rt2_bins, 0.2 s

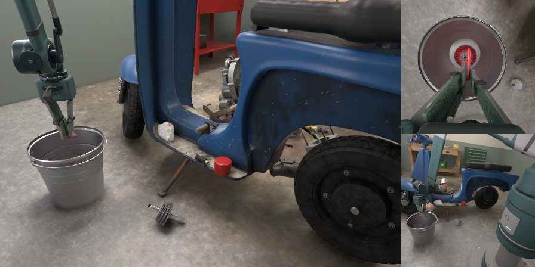R 659 -508 115, -3 0 -100, -69 -73 2, 10. Camera -339 -145 617, 58 -66 -47, -75 -67 2

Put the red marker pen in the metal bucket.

0 131 135 92 129 129 130 255
